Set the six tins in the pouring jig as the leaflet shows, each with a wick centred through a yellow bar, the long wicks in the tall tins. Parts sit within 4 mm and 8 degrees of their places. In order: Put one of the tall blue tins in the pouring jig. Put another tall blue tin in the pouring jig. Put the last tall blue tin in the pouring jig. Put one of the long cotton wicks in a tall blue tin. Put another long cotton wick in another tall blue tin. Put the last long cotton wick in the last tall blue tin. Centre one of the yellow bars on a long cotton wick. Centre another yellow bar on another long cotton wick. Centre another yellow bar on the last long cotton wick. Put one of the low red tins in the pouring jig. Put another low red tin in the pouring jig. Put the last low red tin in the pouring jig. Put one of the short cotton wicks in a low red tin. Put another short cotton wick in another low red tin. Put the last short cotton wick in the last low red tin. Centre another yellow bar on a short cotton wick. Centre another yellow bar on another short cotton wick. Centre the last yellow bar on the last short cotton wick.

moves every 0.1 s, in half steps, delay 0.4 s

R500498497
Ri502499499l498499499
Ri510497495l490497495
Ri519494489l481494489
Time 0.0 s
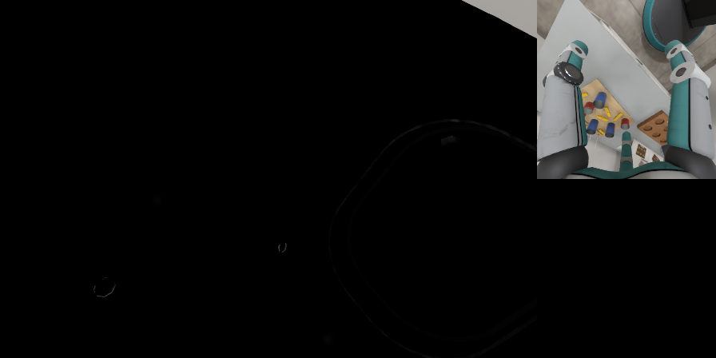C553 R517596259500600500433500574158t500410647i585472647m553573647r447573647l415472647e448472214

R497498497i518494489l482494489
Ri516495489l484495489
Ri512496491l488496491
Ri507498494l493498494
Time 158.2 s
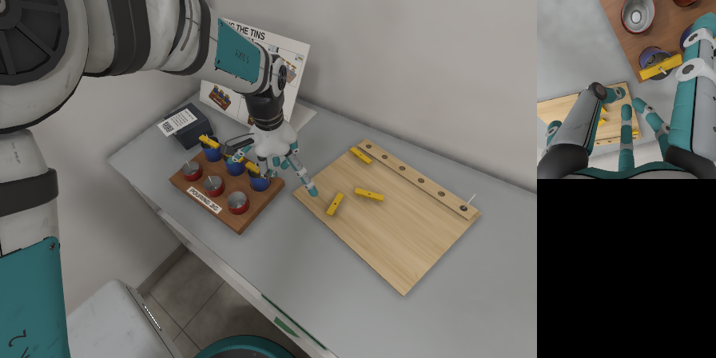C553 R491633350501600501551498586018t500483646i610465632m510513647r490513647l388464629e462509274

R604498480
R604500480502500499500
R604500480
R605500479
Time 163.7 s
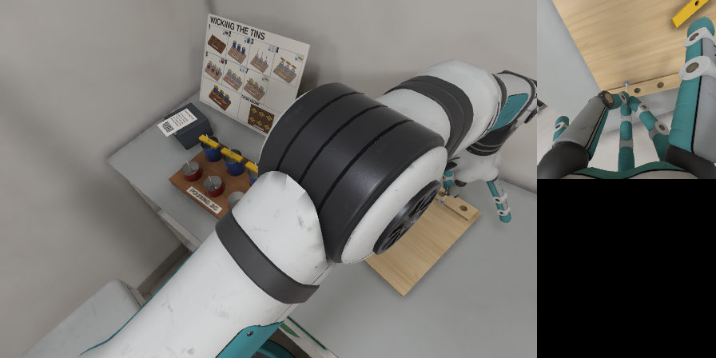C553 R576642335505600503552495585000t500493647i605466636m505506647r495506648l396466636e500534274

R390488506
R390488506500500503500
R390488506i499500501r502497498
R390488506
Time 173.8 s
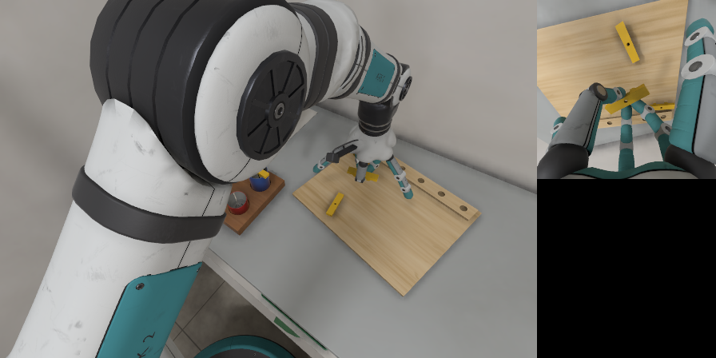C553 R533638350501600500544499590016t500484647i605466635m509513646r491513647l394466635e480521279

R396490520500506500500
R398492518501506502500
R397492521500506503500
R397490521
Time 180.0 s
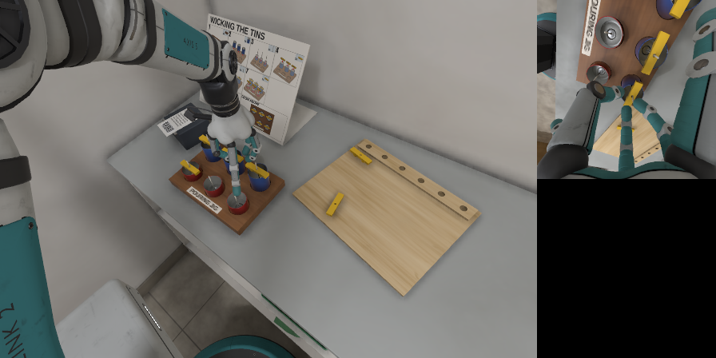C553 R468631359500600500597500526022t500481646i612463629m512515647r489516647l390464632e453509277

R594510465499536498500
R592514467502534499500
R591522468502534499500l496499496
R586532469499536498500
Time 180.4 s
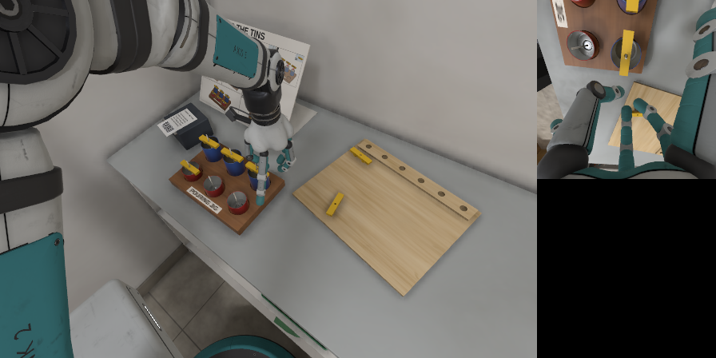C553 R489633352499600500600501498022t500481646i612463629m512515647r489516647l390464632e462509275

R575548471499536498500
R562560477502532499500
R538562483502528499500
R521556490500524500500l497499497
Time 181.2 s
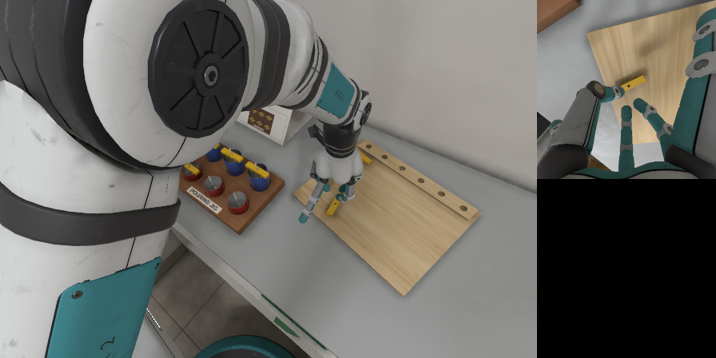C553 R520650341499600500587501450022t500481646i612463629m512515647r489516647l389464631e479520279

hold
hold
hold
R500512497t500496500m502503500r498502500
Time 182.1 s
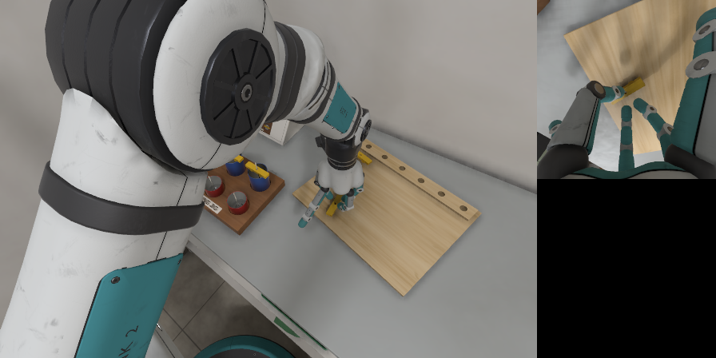C553 R521658341500600500583500444025t500480646i612463629m512516647r488516647l388464630e481524281

hold
hold
Rr500501500
hold
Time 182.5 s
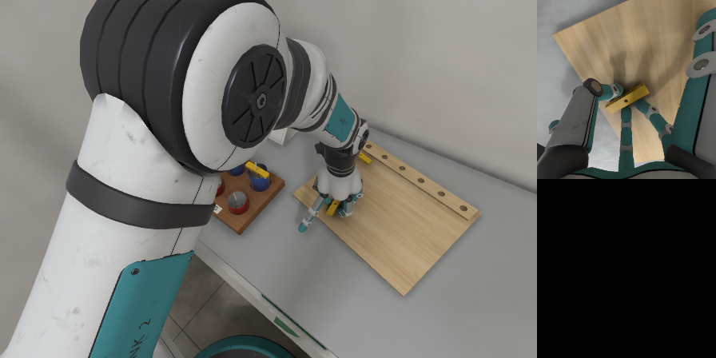C553 R521663341500600500583500444029t500477646i612463629m514518647r487518647l388464630e482526283

Rt500501500m499499500r501499500l499500499
Rt500504500m497496500r503496500
Rt500508500m495493500r505493500
Rt500510500m494492500l498499498
Rt500504500m497496500
Rt500501499m499499499r501499499
Rt500502498i498501502m499498498r502497498l501500500
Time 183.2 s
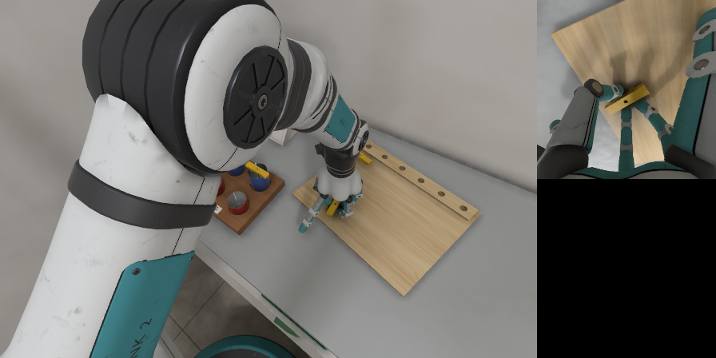C553 R521663341500600500583500444022t500481646i612463629m511515647r489515647l389464631e482526283

Ri497501503l502501502
R499494498r501498499l503501502
R499474498501500502500i496501503
R494452500i495502504
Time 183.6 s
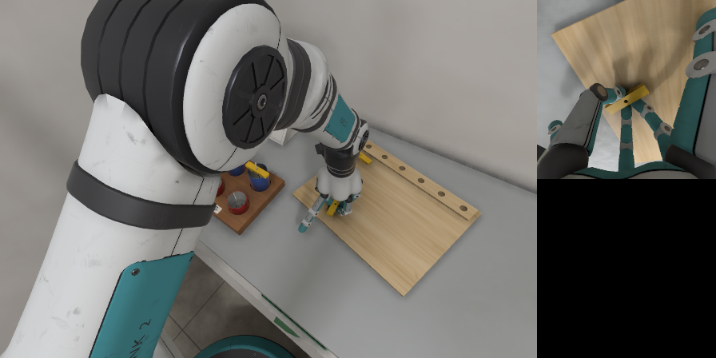C553 R521663341500600500583500444017t500483647i612463629m510513647r491513647l388464630e482526283

R480436501500492500500
R463430505500480500500
R449434511500472500500
R439442512500466500500
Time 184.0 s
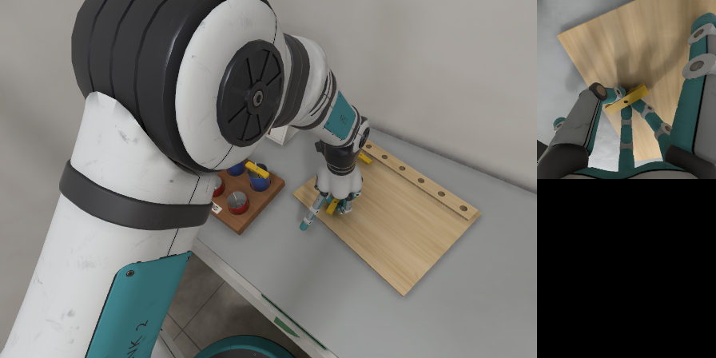C553 R521658341500600500583500444016t500483647i607465633m509513647r491513647l395466636e480523281

R432452513500464500500i499500501l497499497
R428460514498464501500
R424468515498464501500
R422472516501464502500
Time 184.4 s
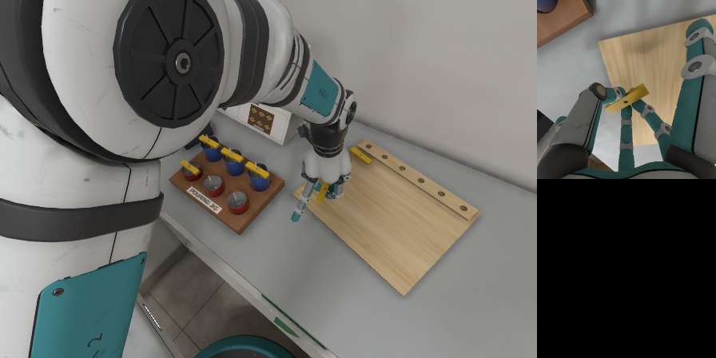C553 R510644344500600500592500461016t500483647i605466635m509513647r491513647l395466636e472514276

R421472515501464502500
R422472516500464500500
R422474516500464500500
R422474516500464503500
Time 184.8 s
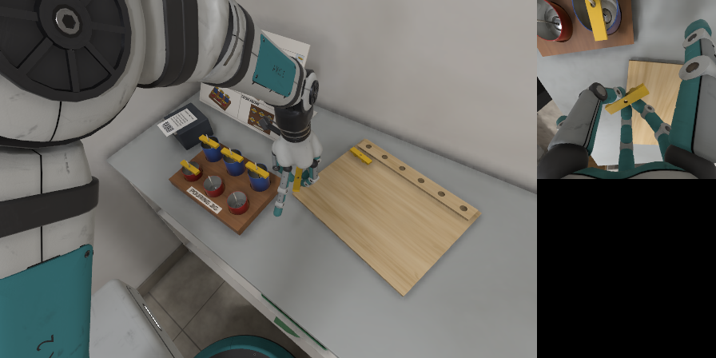C553 R494637347500600500599500488016t500483647i605466636m509513647r491513647l397467637e463509274

R421474515500464503500
R421474515500464500500
R421476515500464500500
R420478517501464502500
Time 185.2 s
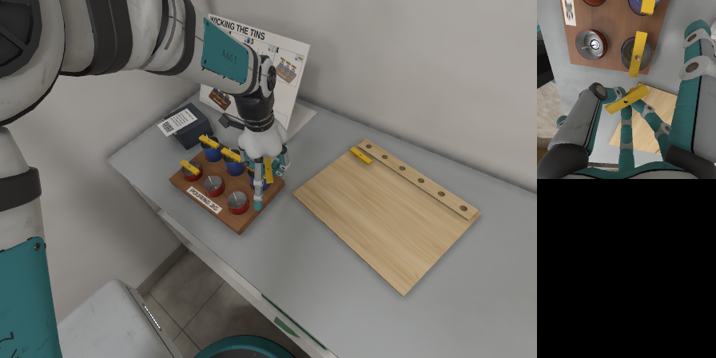C553 R477632351500600500599500515016t500483647i605466636m509513647r491513647l397467637e455506273

R420484517501464502500
R419494516500464500500m500498499r500498499
R424514515500464500500
R432532513500464503500
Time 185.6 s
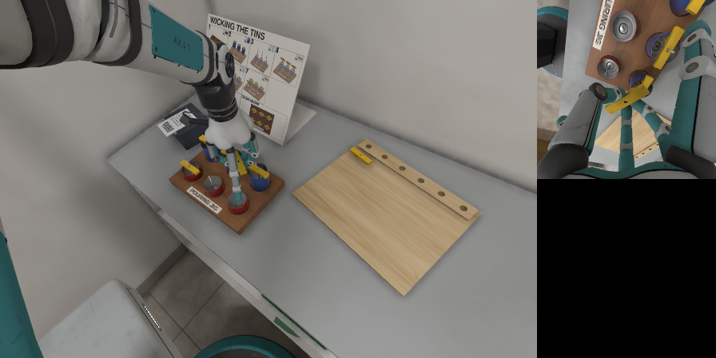C553 R459627355500600500591500542016t500483647i605466636m509513647r491513647l397467637e448505272

R454546507500468503500
R474550504501472502500
R489542499500480500500
R496530498500486500500
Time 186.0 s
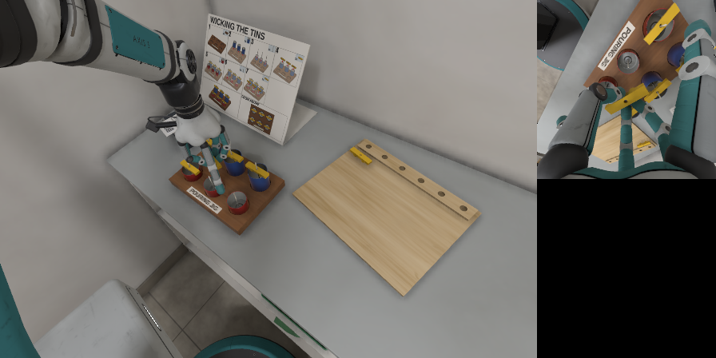C553 R443630359500600500576500565016t500483647i605466636m510513647r490513647l397467637e442507276

R499514498
R500504497
hold
hold
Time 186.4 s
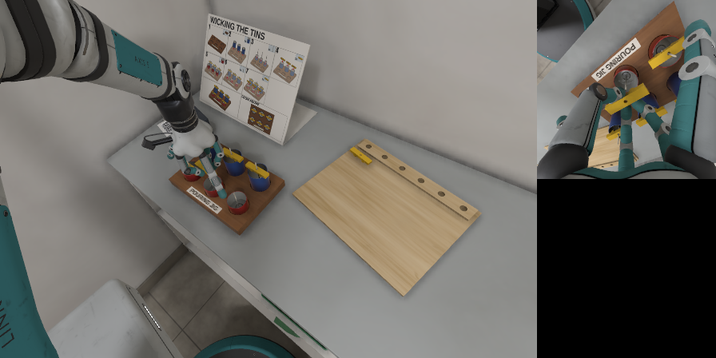C553 R439639360500600500565500576016t500483647i605466636m510513647r490513647l397467637e441511281

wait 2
R500514497
R502530496500498500500
R502540496
R502538496
R499532496503498500500
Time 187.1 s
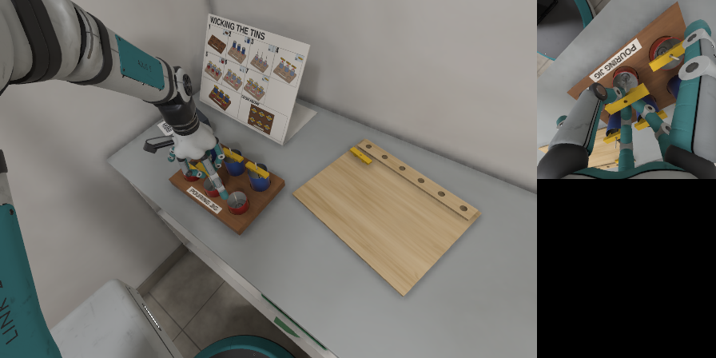C553 R439640360500600500564500577016t500483647i605466636m510513647r490513647l397467637e441512282

R499524496
R500514497
R500506497
hold
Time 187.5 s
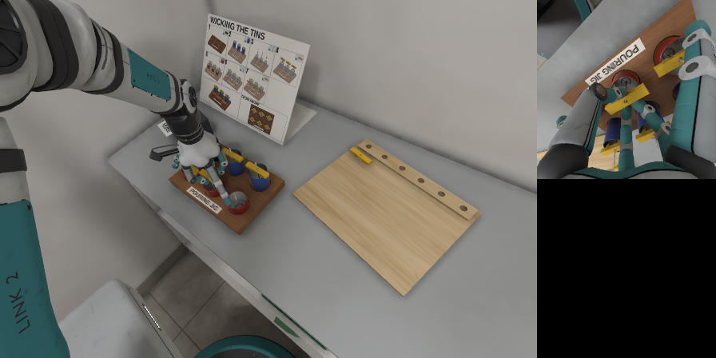C553 R439649359500600500563500577016t500483647i605466636m510513647r490513647l397467637e441516286

hold
hold
Rt500502499m500499500r500499500l497499498
R500496497t500499500m500499500r501500500l499500500
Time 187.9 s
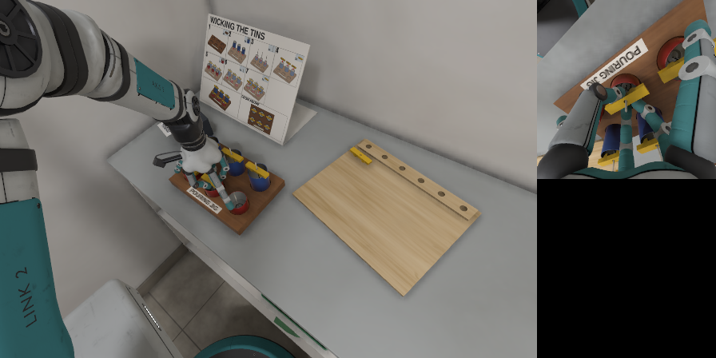C553 R439652359500600501563500578016t500483647i605466636m510513647r491512647l397467637e441517287

Rm500501500r500501500
R500498497t500499500m501501500r499501500
R500498497t500499500
R500492497t500499500m501502500r498501500
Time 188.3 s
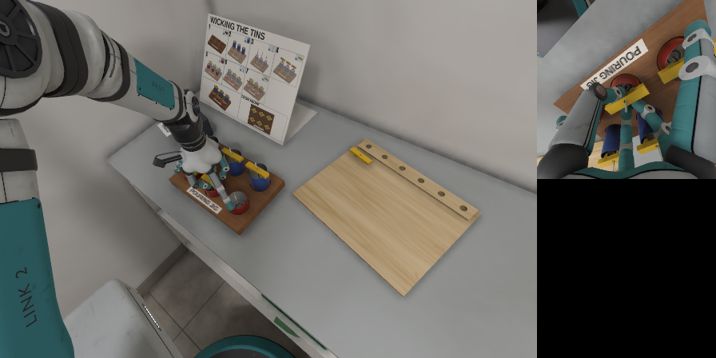C553 R439652359500600501563500578017t500483647i605466636m510513647r490513647l396466637e441516287

R500470497t500499500r498502500
R502446499i503499498l496498496
R504422499i505498496l495498495
R513410500499502498500i506498495l492497494
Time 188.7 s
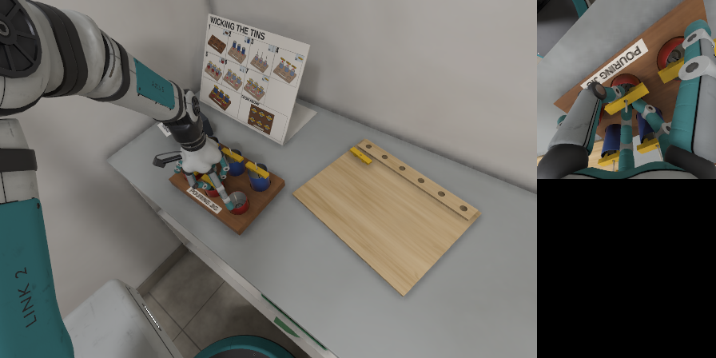C553 R439651359500600501563500578020t500481647i605466636m511514647r490514647l397467638e441516286

R539414506499504498500i505499496l492497493
R567430511500504500500l495498496
R591462515500506500500i502500498l495498495
R602488519500508500500
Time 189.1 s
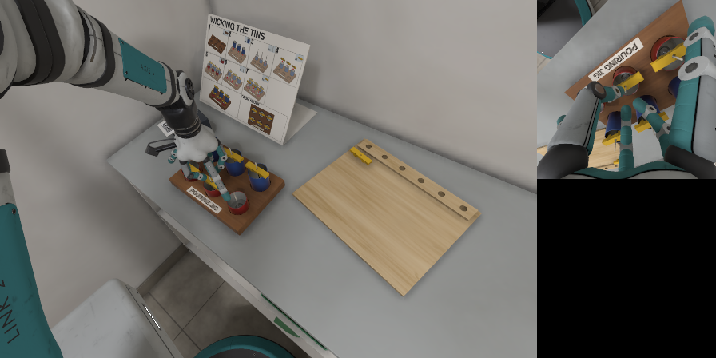C553 R441636360500600501563499577022t500481647i609464633m511515647r488515647l396466637e441510279

R605512519500508500500
R605522519502508499500i503499497
R605526519503508497500l499500499
R602524519503508497500i504499496
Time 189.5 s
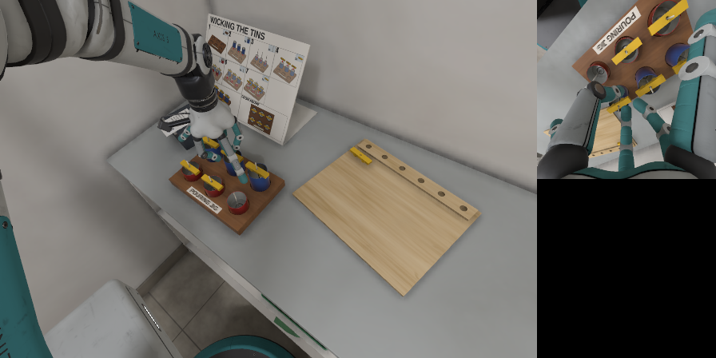C553 R458627363500600500567500575022t500481647i611464631m511515647r488515647l389464631e448509278

R602526519502508499500i503499497
R604526517502508499500i503499497
R604526517503508497500
R604526517503508497500
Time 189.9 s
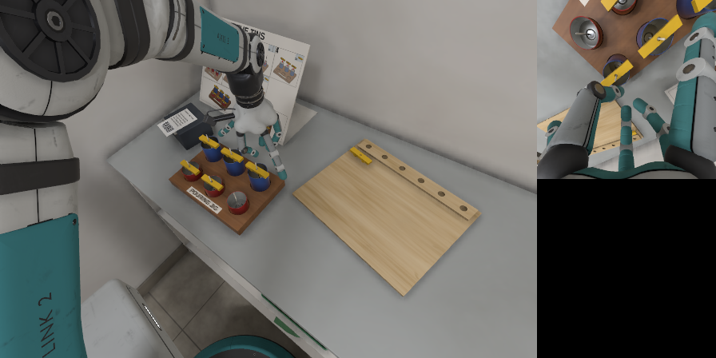C553 R481633368500600501571499571022t500481647i611464631m511515647r488515647l388463629e458516284

R603526520503508497500
R603526520502508499500
R604526517502508499500
R601528517503508497500
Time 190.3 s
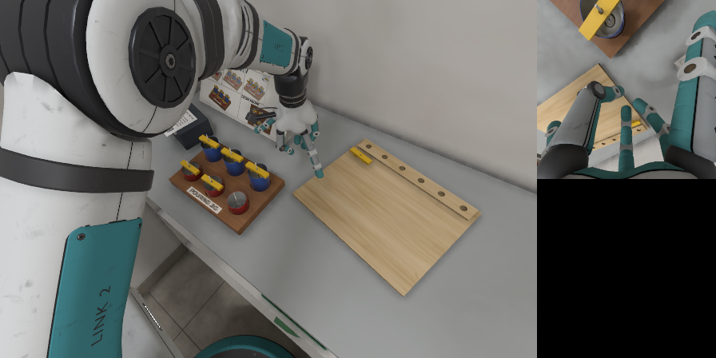C553 R504639373501600502575498566022t500481647i611464631m511515647r488515647l387463629e469526289

R595528517503506497500
R587530516502506499500
R573530512502506499500
R555528509503504497500
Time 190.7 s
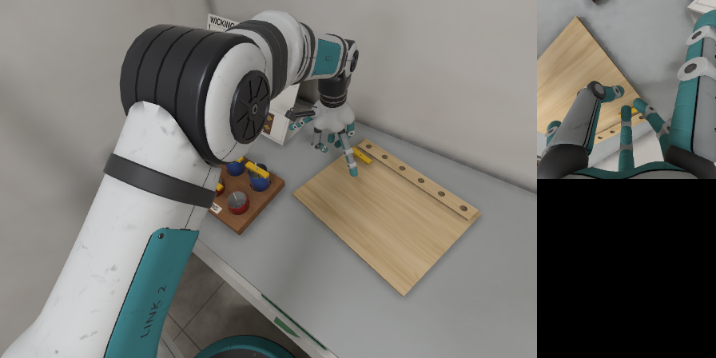C553 R526645378502600503579497561022t500481647i612464630m511515647r488515647l387463629e480541294

R535522504503504497500
R518520500
R509512498
hold
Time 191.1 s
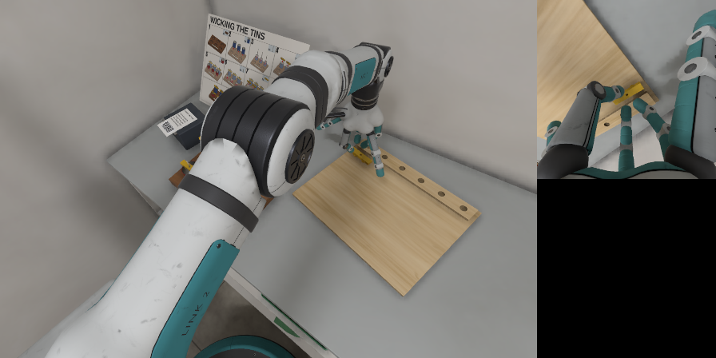C553 R542652381502600504581496558022t500481647i612464630m511515647r488515647l387463629e488558297

hold
hold
R499498498
hold
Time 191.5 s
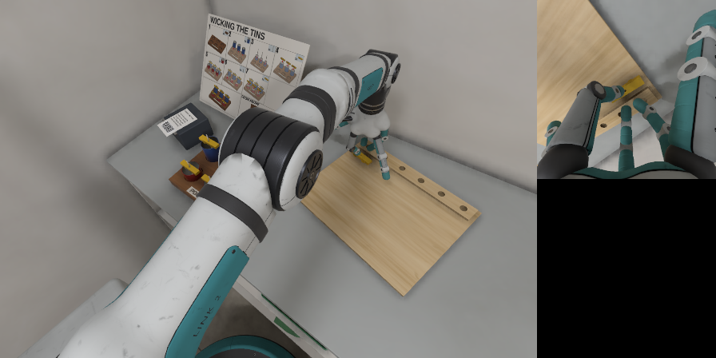C553 R545655381503600504582495557022t500481647i612464630m511515647r488515647l387463629e490563297

hold
hold
R499512496t500497500m502503500r499503500
R499526496498500501500
R499530496
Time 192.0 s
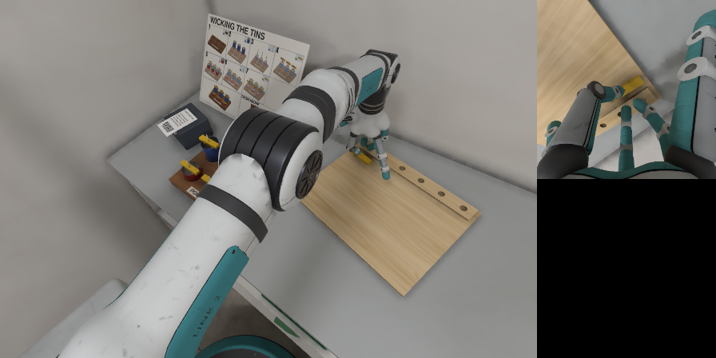C553 R545655382503600504582495557022t500481647i612464630m511515647r488515647l387463629e490563297

R499524496r499501500
R499514496
R499506496
hold
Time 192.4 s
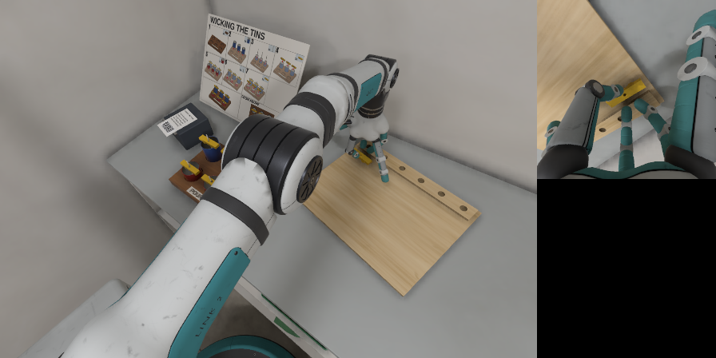C553 R545660382502600503582496557028t500478647i612464630m513517647r488518647l387463629e490567297

hold
Rt500504500i501499499m498498500r502497500
Rt500508500m496495500r504494500
Rt500506500m494492500r506492500
Rt500506500m497496500r503496500
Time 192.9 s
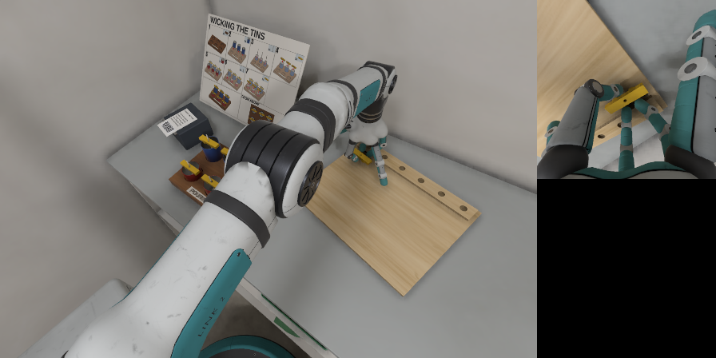C553 R545662381502600503582496557028t500478647i612464630m513517646r487518647l387463629e490569298

Rt500502499m500499499r501499499
Rt500504498i499501501m500499498r501499498l502501502
Ri498501502l503501503
Ri497501503l504501504
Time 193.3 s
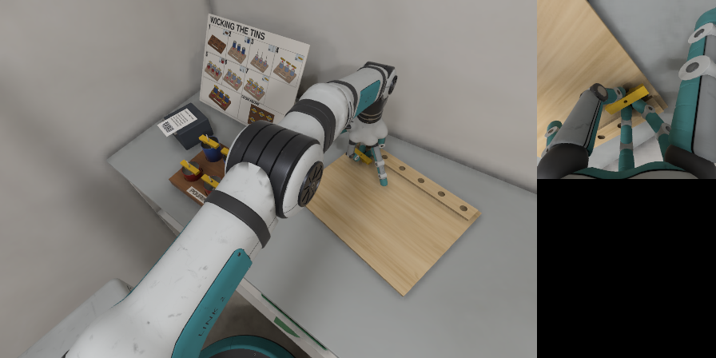C553 R545662381502600503582496557016t500483648i612463630m509513647r491513648l387463629e490569298

R493486495r500497499l504501504
R485470492i498501502l505502504
R469458485500498500500l503501502
R448456476500496500500
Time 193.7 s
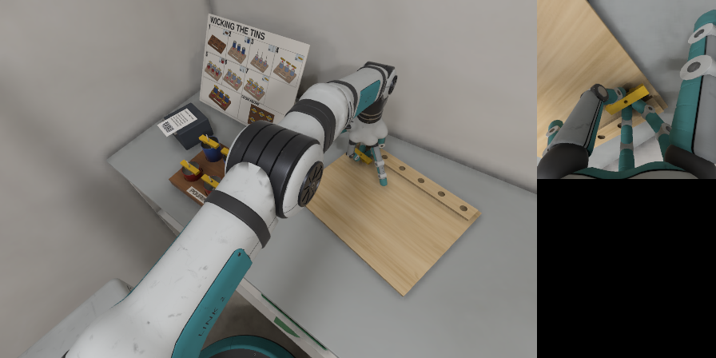C553 R545662381502600503582496557017t500484647i611464631m510513646r491514647l390464631e490569298

R430456467500494500500i499500501l501500501
R418456465500492500500
R412456461500492500500
R411458460500494503500
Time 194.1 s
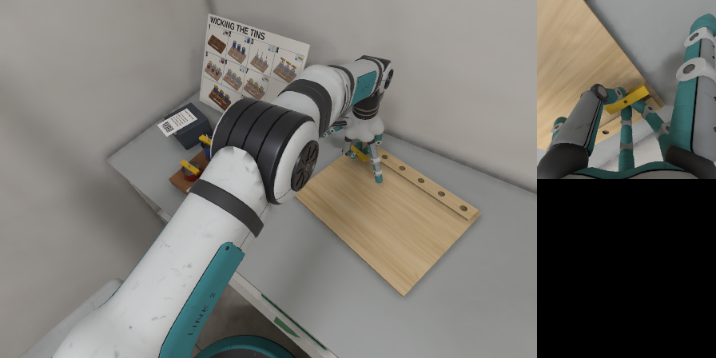C553 R538655379502600503581496558017t500484647i609465633m510513646r490513647l394466635e487554296

R411458460500494503500
R411460460498492501500
R411460460498492501500l499500499
R412460461498492501500
